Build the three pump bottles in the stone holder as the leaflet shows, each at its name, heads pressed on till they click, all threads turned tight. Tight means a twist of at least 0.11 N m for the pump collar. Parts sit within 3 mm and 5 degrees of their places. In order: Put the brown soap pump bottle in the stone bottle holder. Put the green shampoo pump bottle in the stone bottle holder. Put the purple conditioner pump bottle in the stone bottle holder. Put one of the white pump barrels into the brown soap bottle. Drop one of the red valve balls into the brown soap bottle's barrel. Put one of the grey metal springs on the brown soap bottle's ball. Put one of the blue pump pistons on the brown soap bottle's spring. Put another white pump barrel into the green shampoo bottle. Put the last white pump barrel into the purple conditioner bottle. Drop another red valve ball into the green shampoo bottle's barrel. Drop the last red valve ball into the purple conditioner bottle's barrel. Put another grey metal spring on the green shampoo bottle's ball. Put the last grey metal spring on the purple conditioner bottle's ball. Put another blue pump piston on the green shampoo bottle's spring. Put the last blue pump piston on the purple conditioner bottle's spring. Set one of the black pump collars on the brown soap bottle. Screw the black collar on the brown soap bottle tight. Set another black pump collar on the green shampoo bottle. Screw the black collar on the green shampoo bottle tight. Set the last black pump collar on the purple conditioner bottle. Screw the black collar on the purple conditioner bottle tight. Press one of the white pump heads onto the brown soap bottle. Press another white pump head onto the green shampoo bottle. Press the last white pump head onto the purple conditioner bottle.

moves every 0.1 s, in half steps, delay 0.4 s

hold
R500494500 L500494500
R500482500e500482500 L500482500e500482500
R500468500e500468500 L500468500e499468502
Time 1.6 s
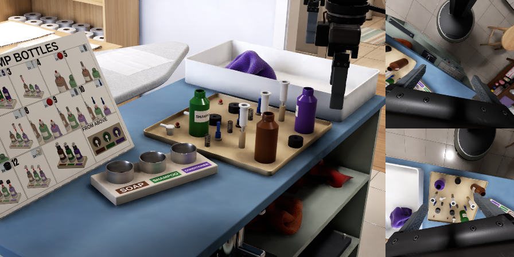C524 R572597603500600500479500402110e621497625 L563595497500600500479500402110e536494450

R501464498e497462501 L501466498e499464502
R501476498e499476502 L501478498e499476502
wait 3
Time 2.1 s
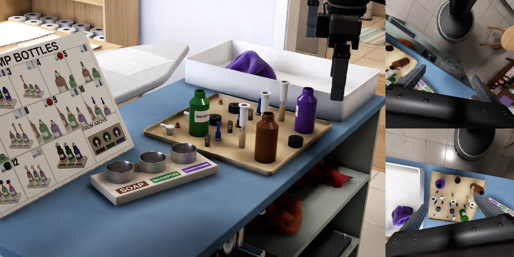C524 R572593603500600500479500402110e621494625 L563590497500600500479500402110e536491450

R500500500 L482494486500492500500
L462488469500484500500
L438482446500476500500
L425478427500470500500
L420476416500464500500
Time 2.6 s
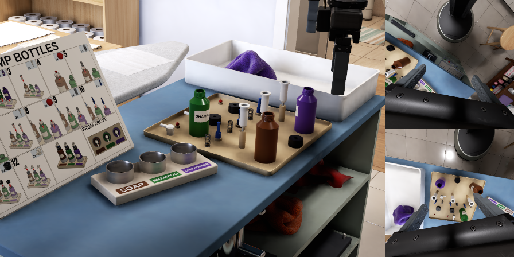C524 R572591604500600500479500402110e621491625 L562588497500600500481500402110e536488449

L423474413500462500500
L431474408500462500500e501490386
L439474405500464500500
L444474399499462502500
L450474396499462502500
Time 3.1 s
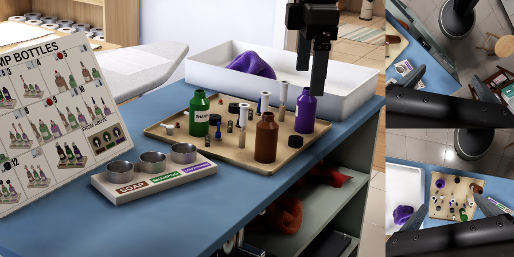C524 R572591603500600500479500402110e621491625 L544583479500600500508500400110e530487424

L457474392497462501500
L462474390498462499500e535500392
L472474389500462500500e546500393
L480472386499462502500
L490472384499462502500
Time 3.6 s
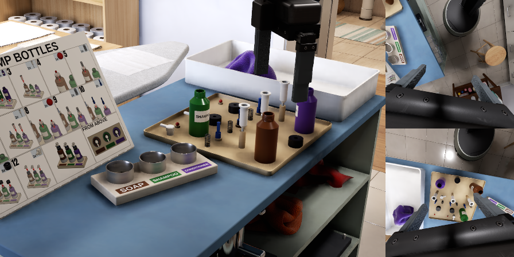C524 R572591603500600500479500402110e621491625 L530576454500600500540500408110e534486395

L495474387498462499500e566496412
L501478397498466499500e565494426
L504478414498470499500e555502436
L507484438497478501500e537510454
L506488458497486501500e526508471
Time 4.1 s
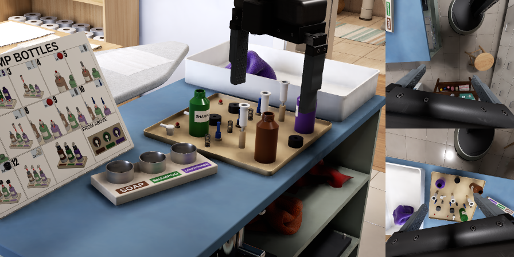C524 R572591603500600500479500402110e621491625 L525570425500600501568501427110e547487368

L504494479497494501500e514502487
Le504500497
hold
R500500500 L499500502500500500500
hold
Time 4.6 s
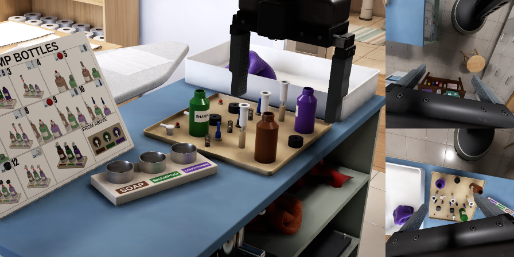C524 R572591603500600500479500402110e621491625 L526566410500600500579500439110e556488357

B504500498
B515500491
B531499481
B546499473
L482506509 B554499469
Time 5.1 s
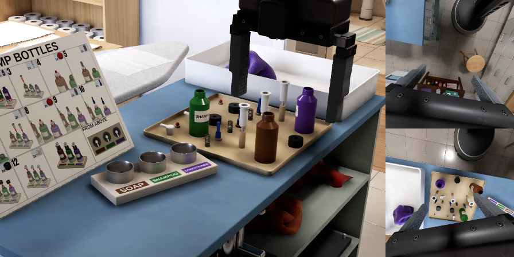C524 R572591603500600500479500402110e621491625 L526566410500600500580500440110e557489357

R487506507 B556498468
B551498469
B541499477
B525500488
R513494493
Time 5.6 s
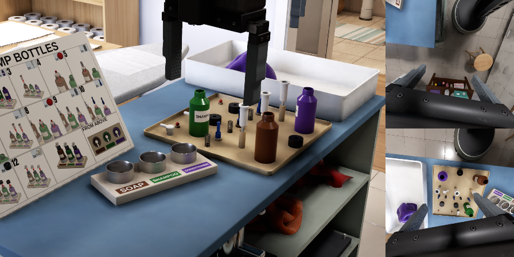C524 R562591613500600500471500404110e615491630 L501566425500600500575500433110e532489367

hold
L508498493
hold
hold
hold
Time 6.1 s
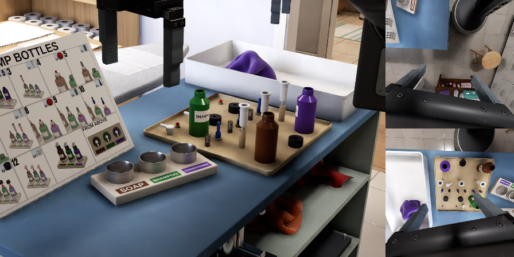C524 R556591622500600500466500406110e609491636 L484566437500600500571500429110e507489380

hold
hold
hold
hold
hold
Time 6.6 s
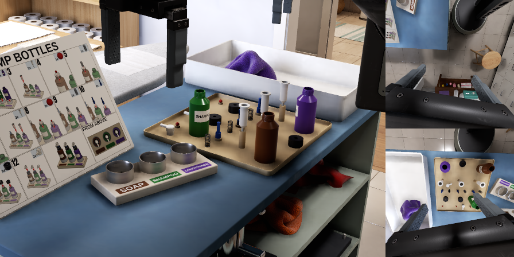C524 R556591621500600500466500406110e609491636 L484566437500600500571500429110e507489379

hold
R502500505500502500500
R506496510502504501500
R511494514501506503500
R514494521501508503500e527500500
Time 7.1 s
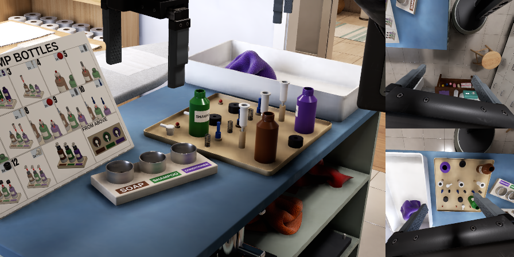C524 R557591621500600500466500406110e609491636 L485566436500600500571500429110e507489379

R518496527503508504500e531500500
R519496532503510504500e536502500
R523496534503512504500e543508504
R528498537502516505500e546512501
R531500536502516505500e552516504
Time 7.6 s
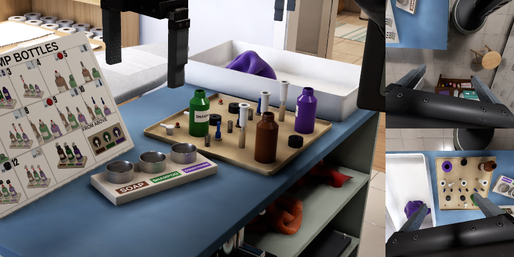C524 R559590625498600501461500408110e613492636 L485566436500600500571500429110e507489379

R534502538500516504500e555520503
R535506536500516504500e554528505
R536512534497516505500e556532504
R536516530497518505500
R535522525495516506500
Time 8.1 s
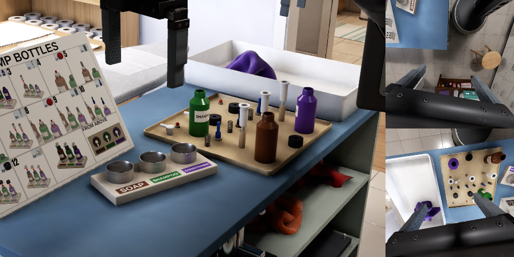C524 R566589634494600502450499413110e624494637 L485566436500600500571500429110e507489379

R531528518493514505500e548550507
R527534514493512505500e543558509
R522538509491510504500e534562508
R515542501491508504500e529564508
R506544497489506503500e521568511
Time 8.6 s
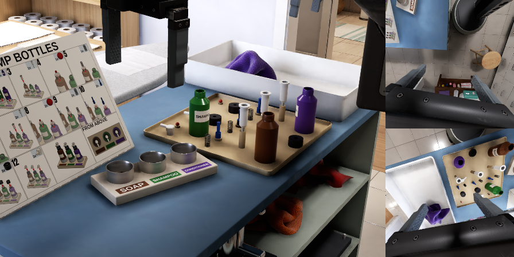C524 R575594642489599499438492422110e641505638 L485566436500600500571500429110e507489379

R500546491490504502500e511566513
R492548485490500502500e500568513
R486546484490496502500e491564513
R478542482490494502500e479564514
R474538480493492501500e473552513
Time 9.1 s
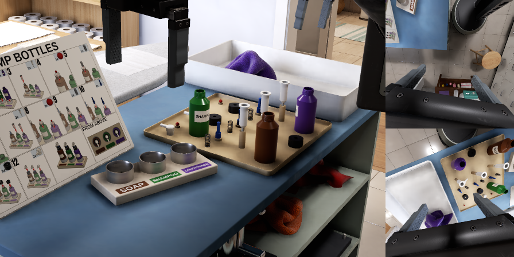C524 R578604642485599492434484427110e647518640 L485566436500600500571500429110e507489379

R468534479496488500500e462548517
R466530478496488498500
R463524481499486497500
R464520483501484498500e452530514
R463512490502484496500e451522513
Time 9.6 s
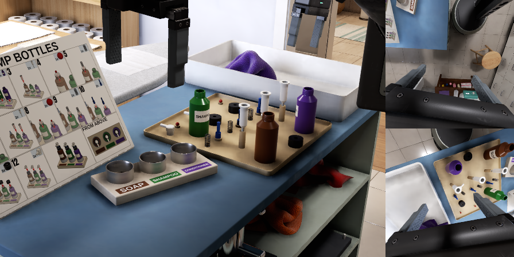C524 R574615638484597484437477426110e644534644 L485566436500600500571500429110e507489379

R465506493505484496500e449510512
R467500499506484497500e448496509 Le502500501
R470496501509484496500e452488509
R472492506509486496500e453488507
R476490508509488496500e457486505 Le500502500
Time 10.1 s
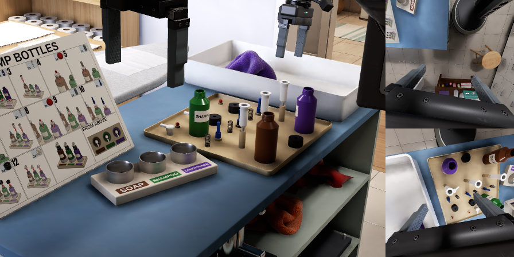C524 R564620634489598482447479418110e633543647 L485566436500600500571500429110e507488379

R478488511511488497500e461480502 Le500500500
R482486513511490497500e468478501
R484486514511490497500e470480501
R486486513509492496500e470480498
R488486514509492496500e475482501
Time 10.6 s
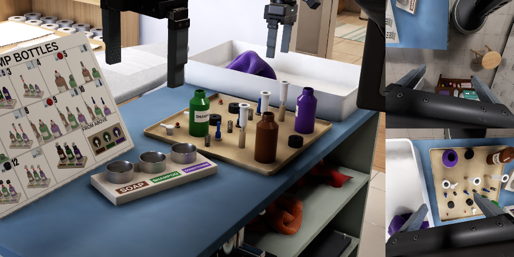C524 R557618635495599488457487411110e621540649 L485566436500600500571500429110e508488379

R491484513509494496500e479484501
R494488511508496497500e485484499
R495492509505498498500e489488499
R496492507503498499500e494490499
R498496504503498499500
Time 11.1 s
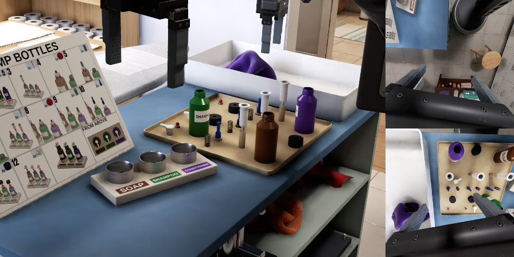C524 R553615639499600496464496407110e613535649 L485566436500600500571500429110e508489379

hold
hold
R499500479500494500460
R498500456500482500460e489482499
R495500436500456500460e473468495
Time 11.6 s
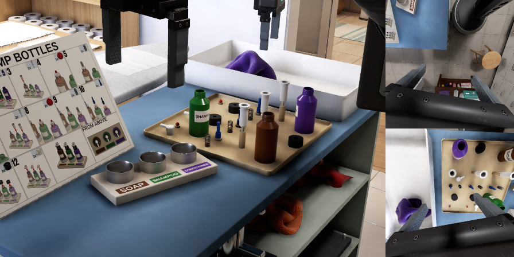C524 R553613640500600500466500406110e610532649 L485566436500600500571500429110e508489379

R492500428500432500460e465460493
R492502424498414499460e461470493
R495504427498410499472e459484492
R496506430498408499500e458492494
R496506430500410500500e451492490
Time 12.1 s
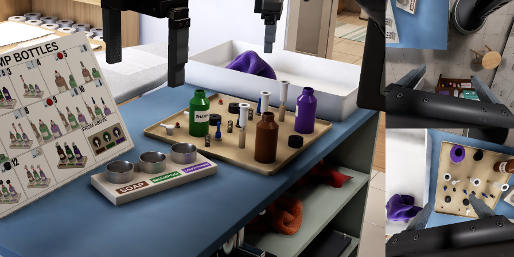C524 R552613629500600501494501400074e606527648 L485566436500600500571500429110e507488379

R493506431500410500500e446488488
R496508430500410500500
R494508429498410499500
R494508429498412499500
R494510434500412500500
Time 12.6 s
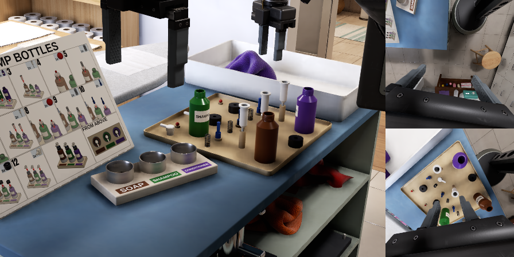C524 R550615611500600501567500426046e594524646 L485566437500600500571500429110e508489379

R495512432500410500500e428498474
R495514432500410500500e424500468
R495516432498410499500e424506463
R495520432498410499500e424516459
R494524434500410500500e423518458
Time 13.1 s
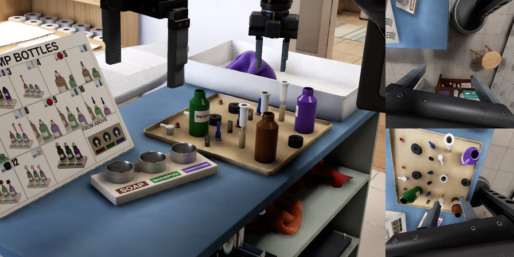C524 R548617596500600501599500488046e580524642 L485566436500600500571500429110e508489379

R496534437500420500500
R496540442500436500500
R496542460497460501500
R497536480497482501500
R501526494
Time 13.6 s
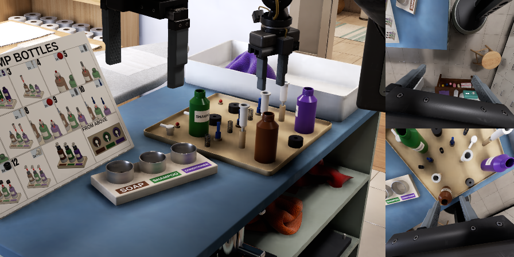C524 R547622579500600501578499562046e560526632 L485566436500600500571500429110e508488379

R503514499
R502506501
hold
hold
hold
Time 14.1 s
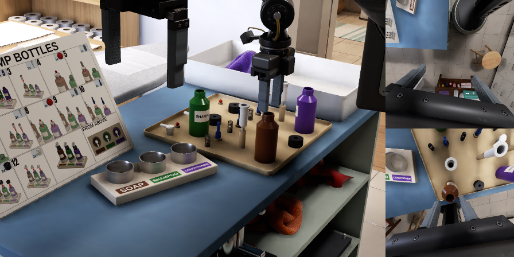C524 R546631571500600500560500580046e550535626 L485566436500600500571500429110e507488379

hold
R499518502
R498534504
R498536504
R497524501
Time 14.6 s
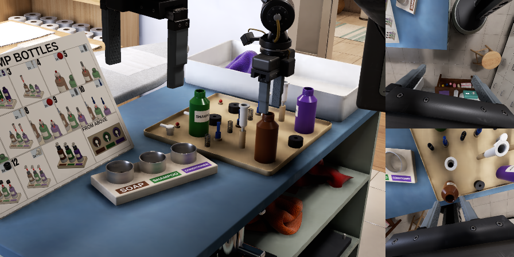C524 R546631571500600500560500580046e550536626 L485566436500600500571500429110e507488379

R500512500502500501500
hold
hold
hold
hold
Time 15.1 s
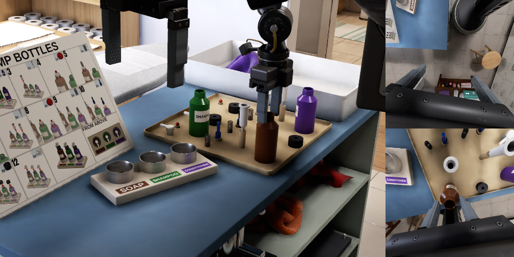C524 R546638572500600500560500580046e551542626 L485566436500600500571500429110e508488379

R500500500500500500460
R500500500500500500460
R500500500500500500460
R500500500500500500468
hold
hold
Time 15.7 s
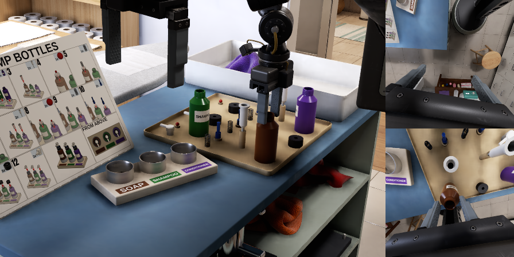C524 R546638572500600501560500580032e550542626 L485566436500600500571500429110e507488379

R500490500
R498470499
R482452491500512500500
R455442479500530500500e475438474
R431444469500554500500
R418454462500574500500
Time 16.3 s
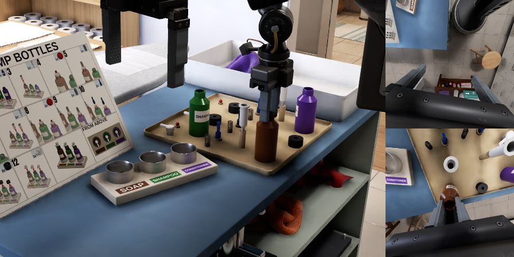C524 R546637572500600500560500580027e550542626 L485566436500600500571500429110e507488379

R415466460500584500500
R410472460500590500500
R412478461499590502500
R410482460499590502500e463490449
R410484460499590502500e464484443
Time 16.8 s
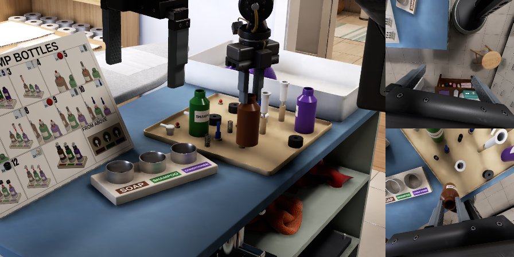C524 R529623564500600501591500542027e542528617 L485566436500600500571500429110e507488379

R408486459500590500500e462476433
R409488458500590500500e464488434
R407490459499590502500e464504434
R408494459499592502500e466508431
R410496460501590503500e468500423
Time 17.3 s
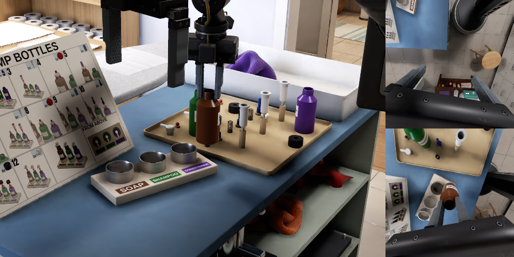C524 R509619556500600500596500471027e534525606 L485566436500600500571500429110e507488379

R408498459502590501500e466512413
R407502459502590501500e468526409
R411508459499576502500e472536407
R418516462501554503500e477536400
R440524473501532503500e485534416
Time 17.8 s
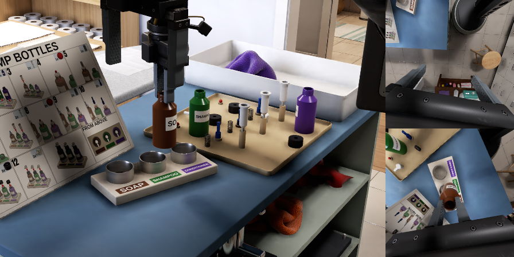C524 R485617545500600500546500411027e525524588 L485566437500600500571500429110e508489379

R465530484
R484526496499504502500
R497520501500500500500
R500510504
hold
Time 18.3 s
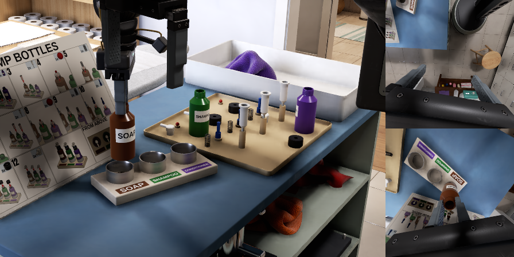C524 R466621536500600500497500400027e518532564 L484566436500600500571500429110e507488379

hold
hold
hold
hold
R501502503
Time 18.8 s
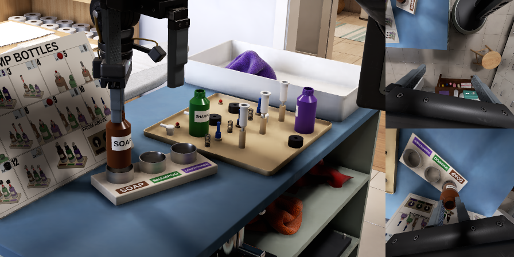C524 R465624536500600500497500400027e518536560 L485566436500600500571500429110e507488379

R501504503500502500500
R501508503
R502510501
R502510501
R500510500
R500510500
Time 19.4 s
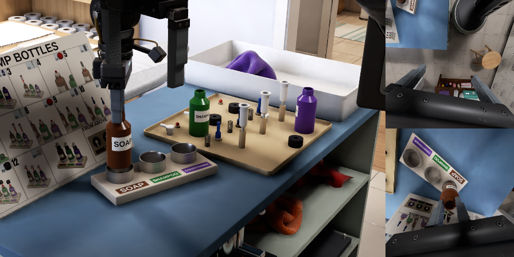C524 R465625536500600500496500400027e518536560 L485566436500600500571500429110e507488379

R500510500
R500510500
R500510500
R500510500
R502510501
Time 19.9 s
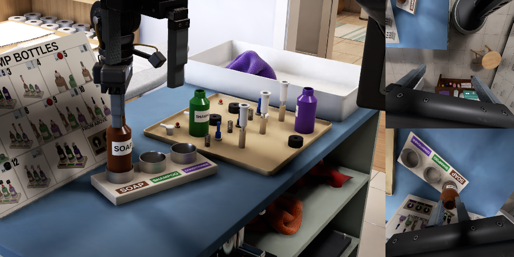C524 R465627537500600500496500400027e518538560 L485566436500600500571500429110e507488379

R502510501
R500510500
R500508500
R500510500
R500510500
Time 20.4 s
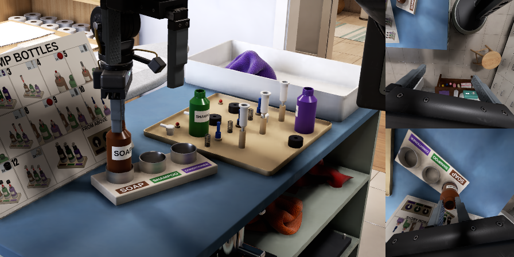C524 R465630537500600500496500400027e518540560 L485566436500600500571500429110e507488379

R500510500
hold
R502500501
hold
hold
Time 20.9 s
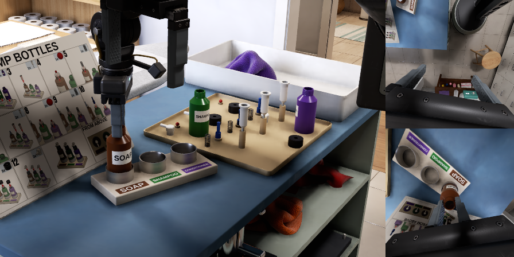C524 R465633537500600500496500400027e518542559 L485566436500600500571500429110e507488379

hold
R500500500
hold
R500500500500500500519
hold
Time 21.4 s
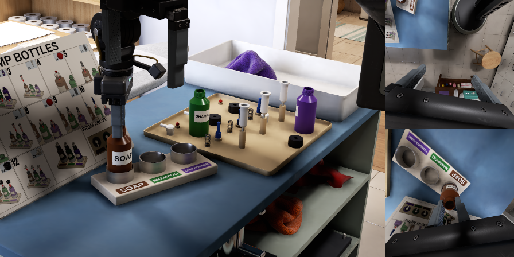C524 R465633537500600500496500400027e518542559 L485566436500600500571500429110e507488379

hold
hold
hold
hold
R500490500
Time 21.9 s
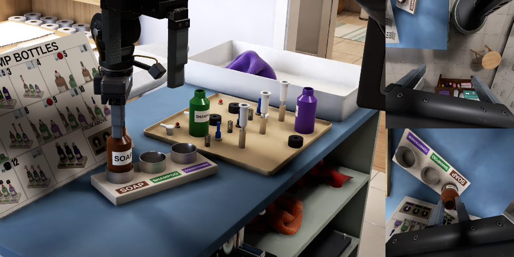C524 R465633537500600500496500400035e518542559 L485566436500600500571500429110e507488379

R502472501
R507458513
R522456536500498500500
R539462565500496500500
R553472593500492500500
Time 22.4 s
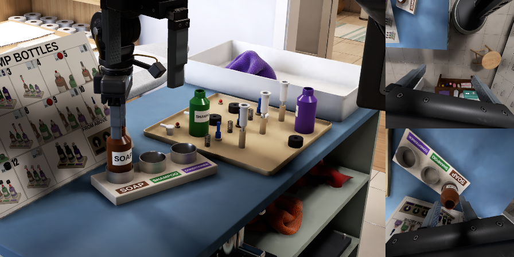C524 R465632537500600500496500400046e518542559 L485566436500600500571500429110e507488379

R562482606498490499500e538468632
R566490613498488499500
R568494612498488499500
R567498611501488498500
R568502612501488498500
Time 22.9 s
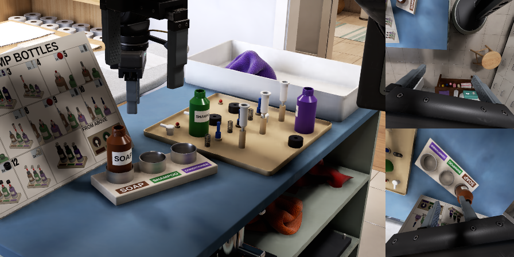C524 R473623551500600500500500400046e521534578 L485566436500600500571500429110e507488379

R567506611501488498500e566494595
R567510611500488500500e570494588
R563514609500488500500e571496580
R561520599500490500500e570502570
R550520582500494500500
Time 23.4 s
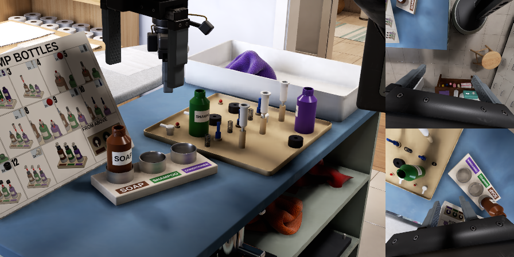C524 R490622578500600500510500401046e535530608 L485566436500600500571500429110e508489379

R536524561501496498500
R523530539
R510528519
R503518506
R501508503
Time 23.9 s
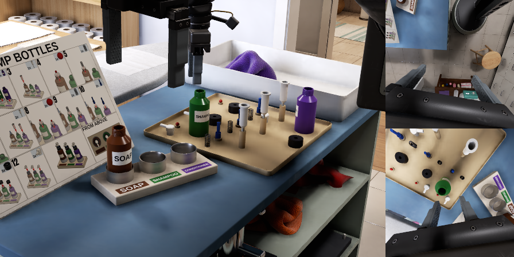C524 R505626603500600500518500402046e552529627 L485566437500600500571500429110e507488379

hold
R500500500
hold
hold
R501520498
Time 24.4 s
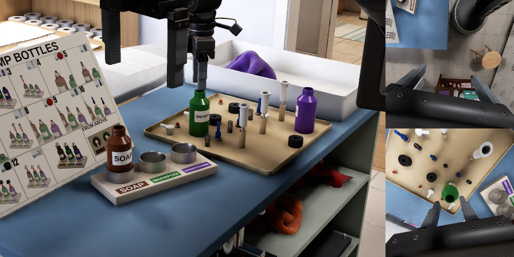C524 R507631607500600500519500402046e555533630 L485566436500600500571500429110e507488379

R504536497
R504538497
R501524498499500502500
R500512500
hold
hold
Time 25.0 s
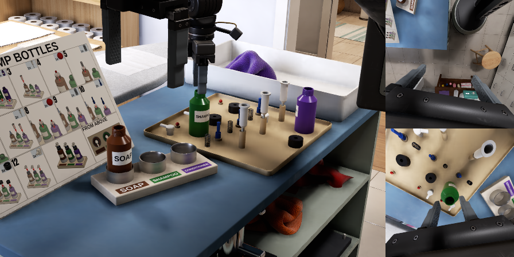C524 R507635607501600500519500402046e555535629 L485566436500600500571500429110e507488379

hold
hold
R500500500500500500460
R500500500500500500460
R500500500500500500460
hold
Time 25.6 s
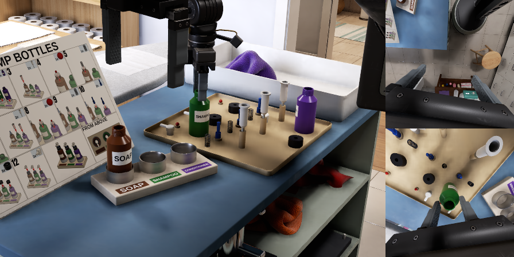C524 R507638606500600500519500402046e555538630 L485566436500600500571500429110e507488379

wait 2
R501488498
R498468495
R489450474
R474444442500498500500e469462473
R461446410e445464449
